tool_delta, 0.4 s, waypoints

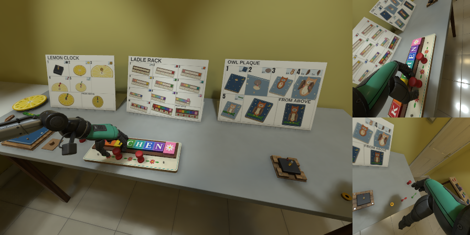R 474 223 183, 0 100 -1, 84 1 54, 96, tips 15 -12 123, 21 106 124, 4 106 125, -13 107 122, -28 104 102. L -243 437 343, -3 100 3, -84 -1 -55, 41, tips 15 -20 124, 24 -76 125, 6 -75 125, -10 -40 61, -22 -40 55. Base. Head 11 32. Camera 494, -2 63 77, 100 3 0

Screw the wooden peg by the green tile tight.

R500500500t500500500 L501499499500500429499t500501500i500502500m500500500r500500503l500500503 B500500500 E500500
